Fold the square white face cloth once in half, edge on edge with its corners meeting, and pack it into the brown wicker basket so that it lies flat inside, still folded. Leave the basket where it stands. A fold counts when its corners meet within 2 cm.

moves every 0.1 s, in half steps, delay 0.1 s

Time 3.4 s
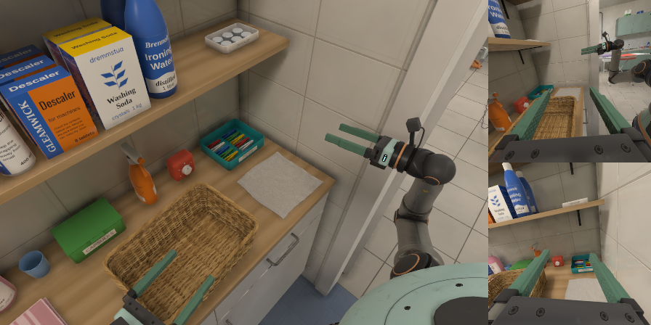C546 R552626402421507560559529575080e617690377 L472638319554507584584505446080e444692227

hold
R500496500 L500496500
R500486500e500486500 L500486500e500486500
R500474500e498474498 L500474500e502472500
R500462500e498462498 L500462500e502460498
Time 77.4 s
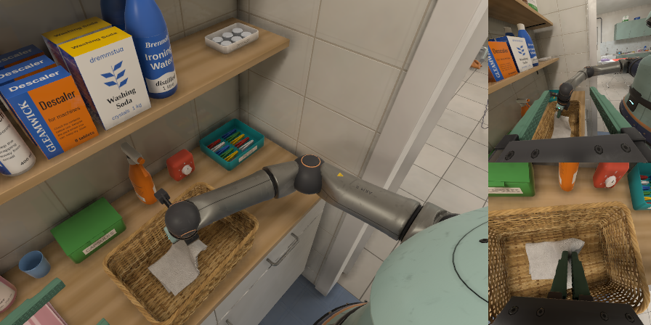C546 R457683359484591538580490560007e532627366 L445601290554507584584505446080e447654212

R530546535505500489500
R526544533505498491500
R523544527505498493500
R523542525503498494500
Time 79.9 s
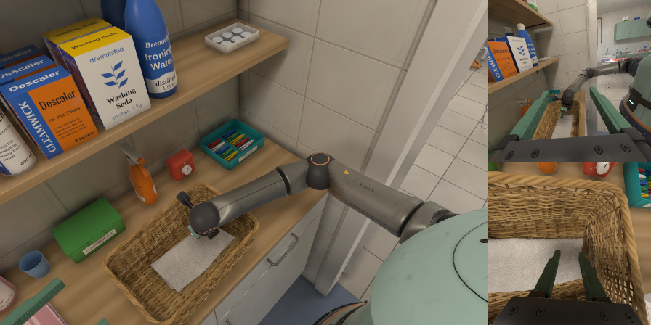C546 R467695370487591540576483562034e541632374 L445601290554507584584505446080e447654212

R436480449490488515500
R431496444490488515489
R433512446489490511500
R442518455491490509494
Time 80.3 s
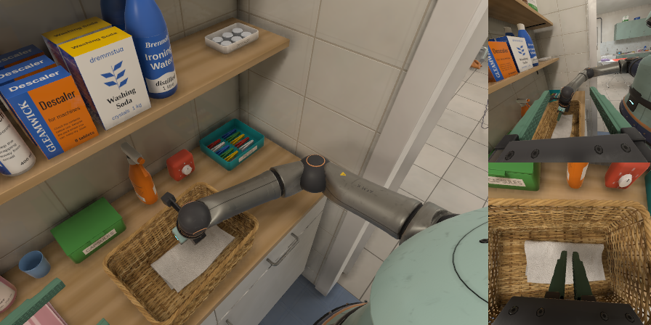C546 R454690360474591532572496569006e536631369 L445601290554507584584505446080e447654212

R460516469495492507500
R478510483
hold
hold
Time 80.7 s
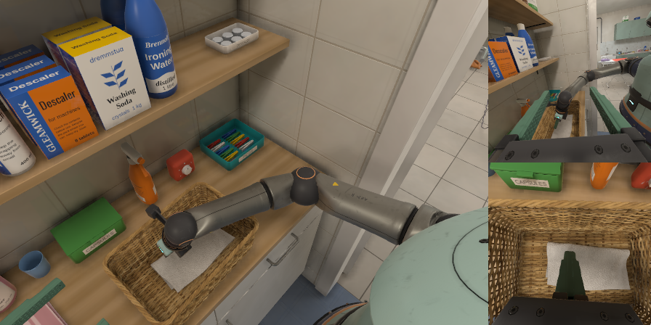C546 R445693353469591526569503573000e531633363 L445601290554507584584505446080e447654212

hold
R489510493
R476522485500500496500
R465532480499500494500
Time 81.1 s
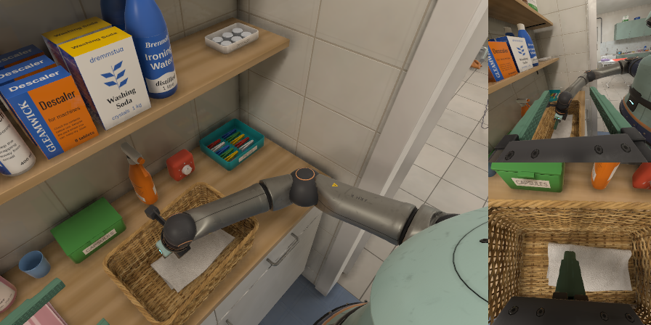C546 R444694352468591526569503573000e530633362 L445601290554507584584505446080e447654212

R463536480499500494500
R472532485
R483528492
R492526499502500500500
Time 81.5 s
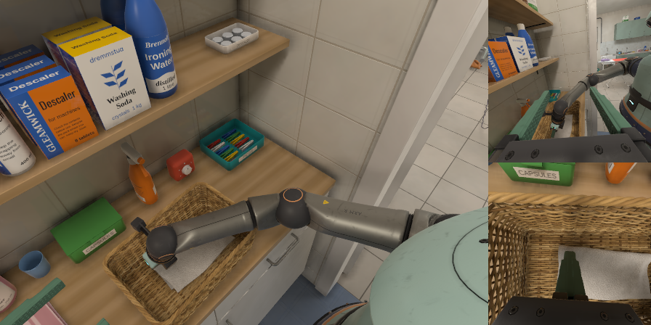C546 R437701348473593525569500573000e523636349 L445601290554507584584505446080e447654212

R494524501
R496516500
R496508502
R495502505
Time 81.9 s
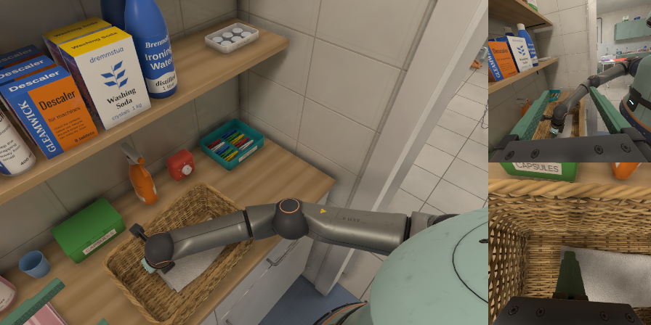C546 R436706348473593526569500573000e521638345 L445601290554507584584505446080e447654212

R491500507
R489500509
R489498509
R493492507
